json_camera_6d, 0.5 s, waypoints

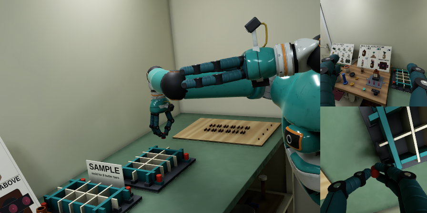R 14 105 1556, 12 96 26, -78 25 -57, 5, tips 0 -12 144, 12 10 146, -12 11 146. L 66 -64 742, -96 12 25, 22 -19 96, 126, tips 0 75 145, 12 -74 147, -12 -74 147. Base. Camera 1394, -11 -96 -25
{"right": {"position": [0.014, 0.105, 1.556], "rotation": [0.615, 0.132, -0.777, -0.779, 0.255, -0.573], "gripper": 0.005, "thumb": [0.000, -0.012, 0.144], "index": [0.012, 0.010, 0.146], "middle": [-0.012, 0.011, 0.146]}, "left": {"position": [0.066, -0.064, 0.742], "rotation": [-0.162, -0.974, -0.158, 0.222, -0.192, 0.956], "gripper": 0.126, "thumb": [0.000, 0.075, 0.145], "index": [0.012, -0.074, 0.147], "middle": [-0.012, -0.074, 0.147]}, "base": [0.000, 0.000, 0.000]}

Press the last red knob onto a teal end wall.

{"right": {"position": [-0.052, 0.137, 1.543], "rotation": [0.537, 0.155, -0.829, -0.836, 0.228, -0.499], "gripper": 0.000, "thumb": [0.000, 0.011, 0.132], "index": [0.012, -0.007, 0.137], "middle": [-0.012, -0.006, 0.138]}, "left": {"position": [0.066, -0.064, 0.742], "rotation": [-0.162, -0.974, -0.158, 0.223, -0.192, 0.956], "gripper": 0.126, "thumb": [0.000, 0.075, 0.145], "index": [0.012, -0.074, 0.147], "middle": [-0.012, -0.074, 0.147]}, "base": [0.000, 0.000, 0.000]}
